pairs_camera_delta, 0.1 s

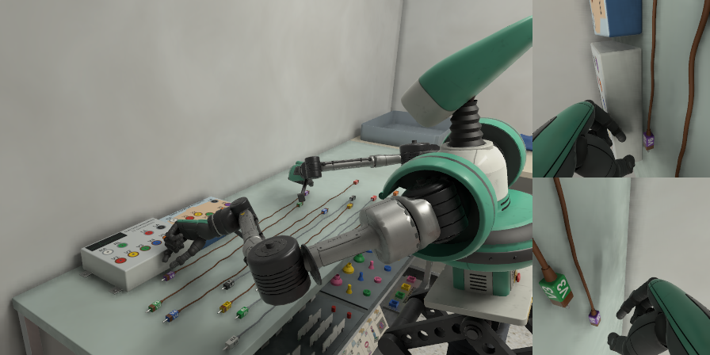R 149 22 1634, 45 31 84, -83 -20 52, 11, tips 15 28 124, 15 64 125, 6 44 74, -10 40 66, -21 39 59. L -240 208 1094, -62 71 -33, 67 27 -69, 10, tips 15 -28 124, 15 -64 125, 6 -44 74, -10 -40 66, -22 -39 60. Base. Camera 1419, 2 -94 -34

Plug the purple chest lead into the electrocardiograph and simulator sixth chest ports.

R: position x=-2 y=+18 z=+2 index index_x=+0 index_y=+1 index_z=+0 middle middle_x=+0 middle_y=+0 middle_z=+0 ring ring_x=+0 ring_y=+0 ring_z=+0 little little_x=+0 little_y=+0 little_z=+0 | L: position x=+1 y=+19 z=+11 rotation rx=+0.0 ry=+0.1 rz=-0.1 grip=+1 thumb thumb_x=+0 thumb_y=-1 thumb_z=+0 index index_x=+0 index_y=-1 index_z=+0 middle middle_x=+0 middle_y=+0 middle_z=+0 ring ring_x=+0 ring_y=+0 ring_z=+0 little little_x=+0 little_y=+0 little_z=+0 | base forward=+0 left=+0 turn_left=+0.0
